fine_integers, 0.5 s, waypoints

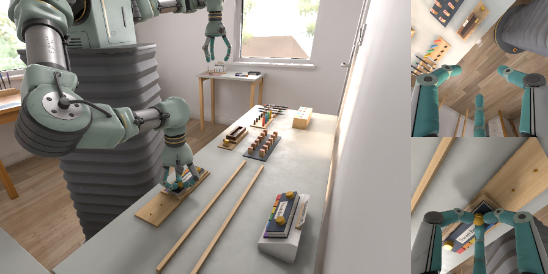R 329 -232 30, 0 0 -100, -98 20 0, 15, tips 0 -19 132, 14 8 132, -10 6 132. L 406 282 355, 0 0 -100, -62 -78 0, 75, tips 0 46 146, 39 -23 146, -39 -23 146. Base. Camera 485 -775 460, -12 90 -43, 99 12 -3
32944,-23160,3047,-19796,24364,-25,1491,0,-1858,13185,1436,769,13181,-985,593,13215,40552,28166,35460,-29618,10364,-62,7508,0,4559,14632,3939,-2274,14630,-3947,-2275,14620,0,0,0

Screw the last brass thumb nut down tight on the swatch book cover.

33216,-23145,2936,-1517,31369,-56,16,0,-1144,12785,494,72,12490,-685,401,13063,40527,28219,35432,-29589,10528,-58,7457,0,4601,14629,3997,-2289,14629,-4012,-2293,14627,-3,6,-6
